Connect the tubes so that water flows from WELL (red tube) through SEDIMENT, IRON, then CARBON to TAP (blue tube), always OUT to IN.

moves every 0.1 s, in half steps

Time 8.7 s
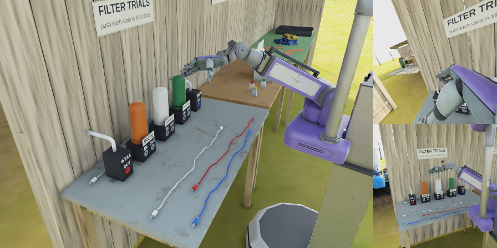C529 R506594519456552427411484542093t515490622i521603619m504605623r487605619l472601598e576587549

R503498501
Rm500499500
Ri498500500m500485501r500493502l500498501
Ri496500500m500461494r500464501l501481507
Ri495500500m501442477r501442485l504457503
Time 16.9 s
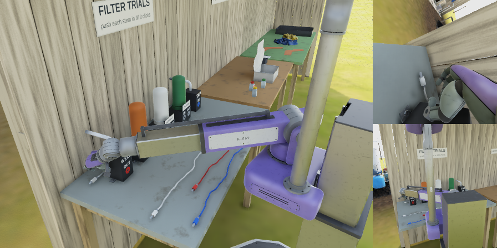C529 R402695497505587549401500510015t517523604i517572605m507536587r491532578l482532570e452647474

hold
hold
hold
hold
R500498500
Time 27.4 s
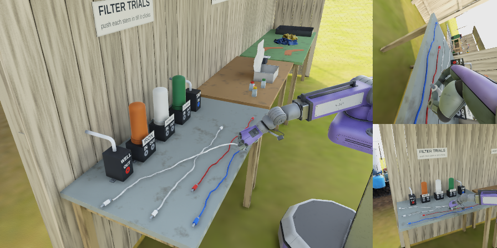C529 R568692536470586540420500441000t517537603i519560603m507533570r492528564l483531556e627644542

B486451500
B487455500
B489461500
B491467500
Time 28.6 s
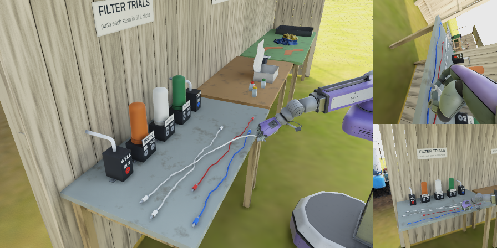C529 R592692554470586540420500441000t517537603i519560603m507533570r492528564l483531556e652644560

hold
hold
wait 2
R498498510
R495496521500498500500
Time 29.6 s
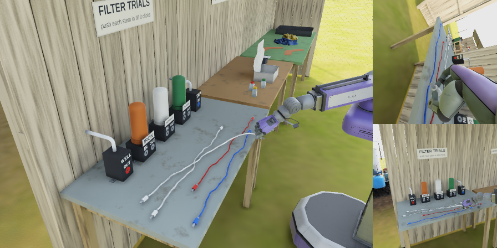C529 R591692559468586539423500436000t517537603i519560603m507533570r492528564l483531556e651643566

R494496537500480500500
R493496539500478500500
R493498544500474500500
R494498546500474500500
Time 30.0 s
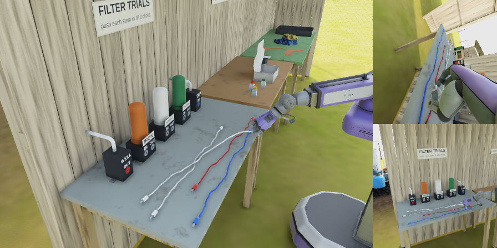C529 R589692566463587534433500426000t517537603i519560603m507533570r492528564l483531556e649643575

R495496547500474500500
R493494548500474500500
R494494550498474501500
R493496553500474500500
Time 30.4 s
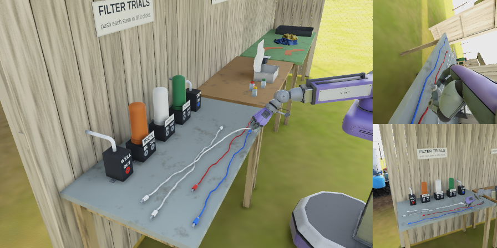C529 R587691575458587526447500415000t517537603i519560603m507533570r492528564l483531556e646643587

R495496556500476500500
R495496556500476500500
R496496558500476500500
R495496561500474500500
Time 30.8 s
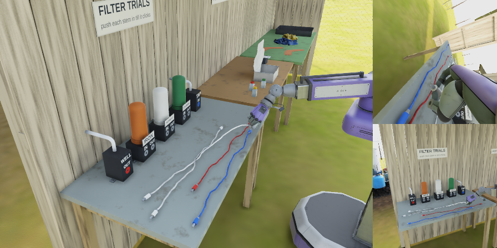C529 R586691585454587519462500408000t517537603i519560603m507533570r492528564l483531556e642642599

R494496564500472500500
R496496567500472500500
R497498569500472500500
R497498573500472500500
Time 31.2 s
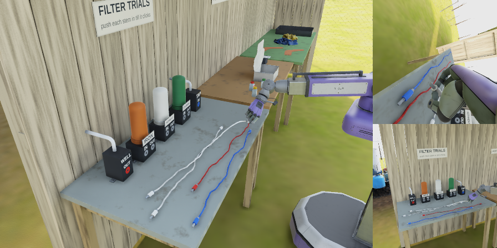C529 R585690597451587510479500402000t517537603i519560603m507533570r492528564l483531556e636642614

R497498578500470500500
R496498581502468499500
R499498586502466499500
R500498592502464499500
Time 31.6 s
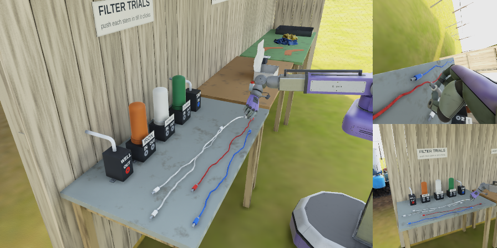C529 R584690611450586500500500400000t517537603i519560603m507533570r492528564l483531556e629642631

R500500601500460500500
R501502609500456500500
R502504620499450498500t506529472i506474481
R505506630501448497500
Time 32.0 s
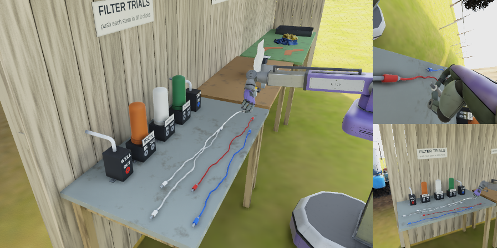C529 R584691631452586485528500404000t517537603i519561603m507533570r492528564l483531556e620643652

R508510639502452499500
R513516641502462499500
R518526641502476499500
R518538632
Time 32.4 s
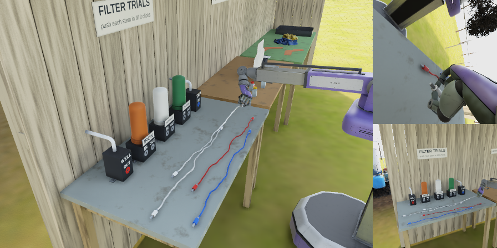C529 R586694657457586473553500415000t517537603i519561603m507533570r492528564l483531556e611646678

R518552610
R517560583
R514556549
R508546525
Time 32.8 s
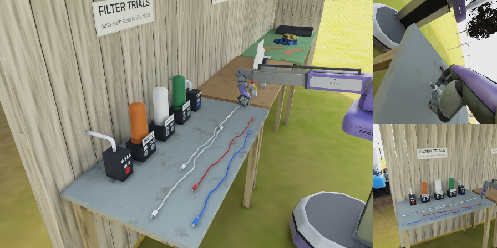C529 R589705674458587473553500415000t517537603i519561603m507533570r492528564l483531556e612655694

R503526505
R503510501500500500500
hold
hold
